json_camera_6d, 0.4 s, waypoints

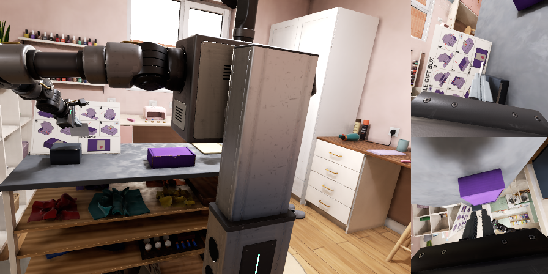R -22 6 1317, -85 47 -22, 37 27 -89, 12. L -564 -60 1077, 2 36 93, 15 92 -35, 0. Base. Camera 1238, 9 -97 -23
{"right": {"position": [-0.022, 0.006, 1.317], "rotation": [0.363, 0.840, 0.404, 0.374, 0.266, -0.889], "gripper": 0.012}, "left": {"position": [-0.564, -0.060, 1.077], "rotation": [0.989, -0.145, 0.035, 0.148, 0.923, -0.355], "gripper": 0.000}, "base": [0.000, 0.000, 0.000]}

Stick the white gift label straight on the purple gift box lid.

{"right": {"position": [-0.035, -0.002, 1.339], "rotation": [0.372, 0.828, 0.420, 0.370, 0.283, -0.885], "gripper": 0.000}, "left": {"position": [-0.470, -0.058, 1.112], "rotation": [0.987, -0.160, 0.035, 0.160, 0.905, -0.395], "gripper": 0.000}, "base": [0.000, 0.000, 0.000]}
